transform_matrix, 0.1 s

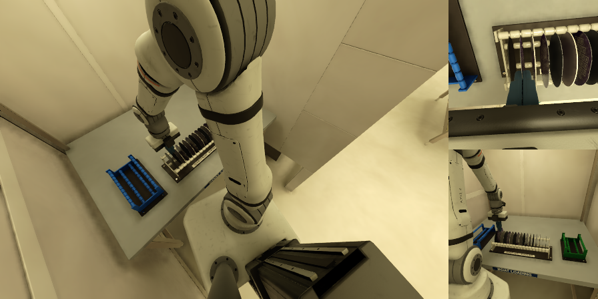R 396 158 144, 0 0 -100, 34 -94 0, 0. Camera -14 118 682, 48 -25 -84, -46 -89 0
matrix: 0.942 0.336 -0.004 0.396 0.336 -0.942 0.000 0.158 -0.004 -0.001 -1.000 0.144; gripper: 0.000

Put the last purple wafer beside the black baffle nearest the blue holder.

matrix: 0.942 0.335 -0.003 0.396 0.335 -0.942 0.000 0.159 -0.003 -0.001 -1.000 0.139
